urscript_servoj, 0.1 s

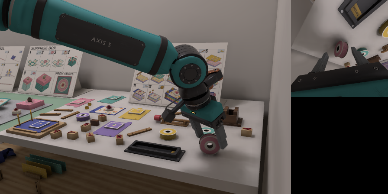R joints 23 8 104 14 47 -31, 754 -247 50, 41 2 -91, -1 100 2, 74. Base. Camera 280 -690 345, 51 82 -27, 84 -54 -5
servoj([0.3963, 0.1365, 1.8227, 0.2473, 0.8147, -0.5404])
rq_move(84)
set_base([0.000, 0.000, 0.0000])

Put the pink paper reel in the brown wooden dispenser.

servoj([0.3499, 0.1712, 1.7471, 0.0421, 0.9599, -0.0965])
rq_move(128)
set_base([0.000, 0.000, 0.0001])
